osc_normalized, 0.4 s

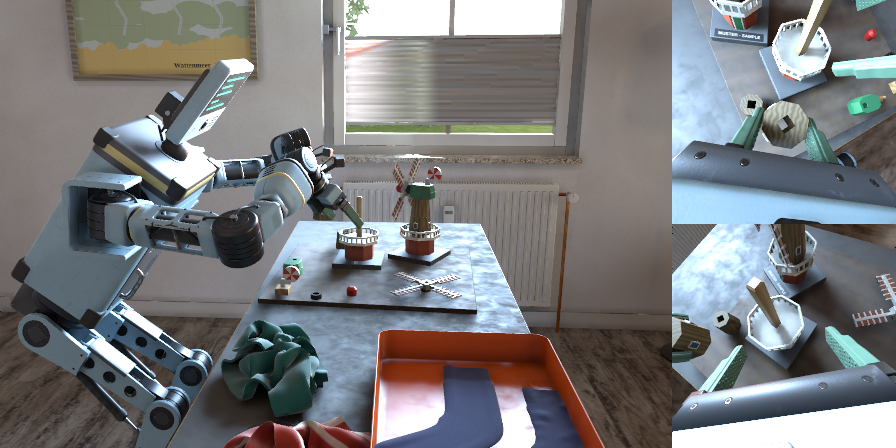R 598 7 145, 50 42 -75, 66 -75 2, 110. L 529 158 138, 42 -34 -84, -62 -78 1, 55. Base. Camera 730 -1661 573, -9 96 -26, 100 9 -1

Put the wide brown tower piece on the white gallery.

[0.038, -0.505, -0.067, -0.014, 0.012, -0.005, -1.00, 0.285, -0.216, 0.422, -0.012, -0.017, -0.204, 0.31, 0.000, 0.000, 0.000]
